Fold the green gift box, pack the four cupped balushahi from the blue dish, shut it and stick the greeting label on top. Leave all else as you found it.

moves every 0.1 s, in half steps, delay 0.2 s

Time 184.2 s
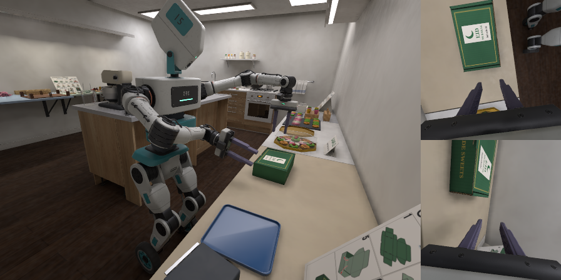C520 R549589436584524452521403488051e462553403 L596580507500600500414500550050e554512570

done
